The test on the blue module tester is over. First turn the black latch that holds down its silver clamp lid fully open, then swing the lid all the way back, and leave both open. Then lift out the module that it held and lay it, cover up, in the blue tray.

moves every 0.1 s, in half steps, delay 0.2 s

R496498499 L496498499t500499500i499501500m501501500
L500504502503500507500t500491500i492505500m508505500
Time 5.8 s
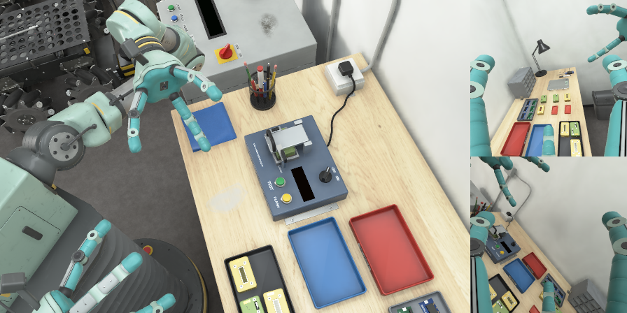C562 R453635282571510569570484430142t500418647i571541647m429541647e397674189 L469633334543507410413474457142t500582647i571459647m429459647e449690421

L506514508508498518500t500488500i490506500m510506500
L519530517515496534500t500489500i490505500m510505500
L531548526521492552500t500492500i490505500m510505500
L539564534528488566500t500494500i490505500m510505500
L545574537532484573500t500495500i491506500m509506500
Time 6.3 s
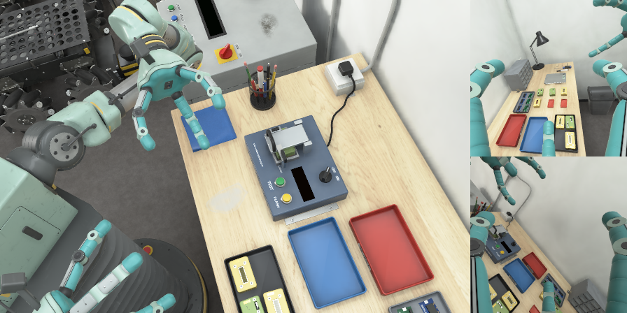C562 R453635282571510569570484430142t500418647i571541647m429541647e397674189 L471637336542516411417466455122t500569647i559466647m441466647e448689422

L548582540536480576500t500494500i491506500m509506500
L548586540538476576500t500493500i490506500m510506500
L549588538539470573500t500492500i490506500m510506500
L549588538540466569500t500492500i490506500m510506500
L547590536540462565500t500492500i490506500m510506500
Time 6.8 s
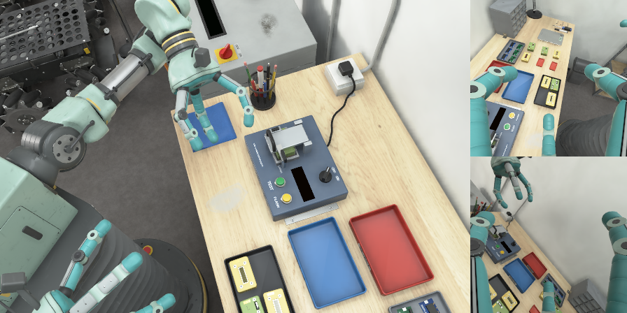C562 R453635282571510569570484430142t500418647i571541647m429541647e397674189 L481654344534555424448443436092t500559647i545474647m455474647e442678428

L547592536541460561500t500492500i489506500m511506500
L545592535543458555500t500491500i489506500m511506500
L545594535542456551500t500488500i489506500m511506500
L546594533543456545500t500488500i490506500m510506500
L546596531543454543500t500487500i495503500m505503500
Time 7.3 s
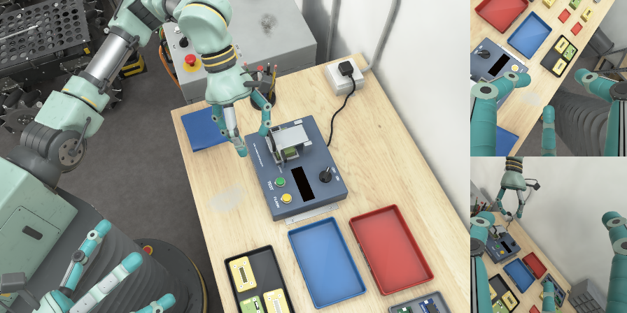C562 R453635282571510569570484430142t500418647i571541647m429541647e397674189 L491674352519585451493451413059t500545647i529483647m471483647e437654430

L544598531547454538500t500487499i496502499m504502499
L543598528548454534500t500497499i495503498m505503498
L541600528549454530500t500491497i486508494m514508494e574452404
L541600528547454525500t500499500i499501500m501501500
L541600528548454521500t500491498i493504497m507504497
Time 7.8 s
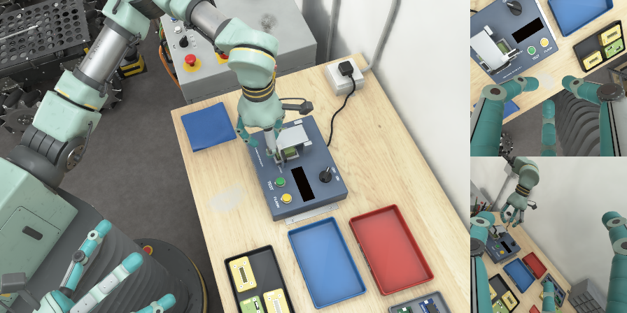C562 R453635282571510569570484430142t500418647i571541647m429541647e397674189 L500695360502599484533484407033t500529646i519489646m481489646e444634418

L541602528549454518500t500500502i507496503m493496503
L537598527548458515500t500498500i499500500m501500500
L533592524546462513500t500502501i507496502m493496502
L528576519539470509500
L519556515530476505500
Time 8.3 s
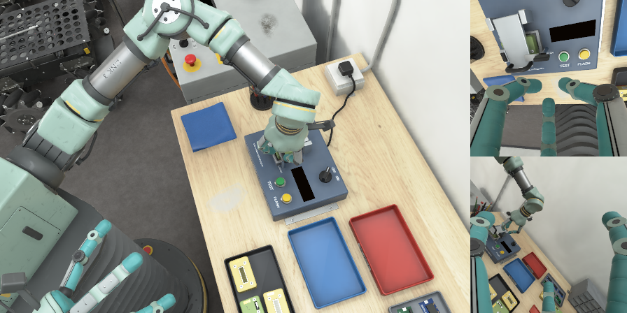C562 R453635282571510569570484430142t500418647i571541647m429541647e397673189 L508715366487598515560520423025t500523646i516491645m484491645e460630397

L510534509518484502500i502499501m498499501
L503516505510492500500
hold
hold
hold
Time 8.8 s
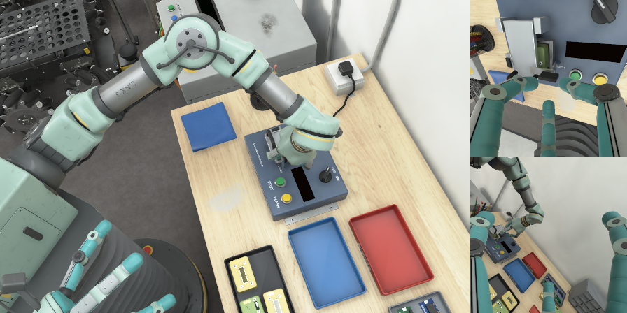C562 R453635282571510569570484430142t500418647i571541647m429541647e397673189 L512725370480593530569535436033t500524646i521488647m479488647e469636383

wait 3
L494494499
L494492501
L494492501
hold
hold
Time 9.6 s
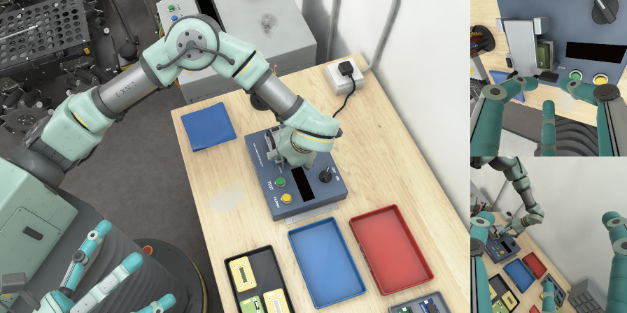C562 R453635282571510569570484430142t500418647i571541647m429541647e397673189 L512725369480593530568535436033t500524646i521488647m479488647e469635382

hold
L495510505
L492524508t500497500i497502500m503502500
L491538514t500497499i495503498m505503498
L491540514t500498500i498501500m502501500
L489536514t500497499i495503498m505503498
